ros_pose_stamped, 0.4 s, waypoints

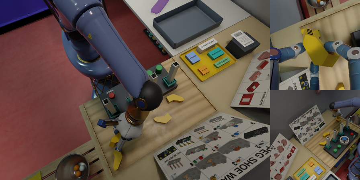R 594 -40 203, 12 -49 -86, -62 65 -45, 39, tips 0 -27 146, 25 13 146, -24 13 146. Base. Camera 660 16 726, -37 14 -92, 48 88 -6
pose: {position: {x: 0.5937, y: -0.0403, z: 0.2025}, orientation: {x: 0.331, y: -0.907, z: 0.259, w: 0.030}}
gripper: {position: 0.0389}
thumb: {thumb_x: 0.0000, thumb_y: -0.0268, thumb_z: 0.1456}
index: {index_x: 0.0250, index_y: 0.0131, index_z: 0.1463}
middle: {middle_x: -0.0242, middle_y: 0.0129, middle_z: 0.1461}
base: {forward: 0.0000, left: 0.0000, turn_left: 0.000}

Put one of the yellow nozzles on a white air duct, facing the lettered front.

pose: {position: {x: 0.5439, y: -0.0339, z: 0.2688}, orientation: {x: 0.118, y: -0.877, z: 0.465, w: -0.013}}
gripper: {position: 0.0242}
thumb: {thumb_x: 0.0000, thumb_y: -0.0259, thumb_z: 0.1453}
index: {index_x: 0.0194, index_y: 0.0115, index_z: 0.1449}
middle: {middle_x: -0.0192, middle_y: 0.0128, middle_z: 0.1441}
base: {forward: 0.0001, left: -0.0001, turn_left: 0.000}
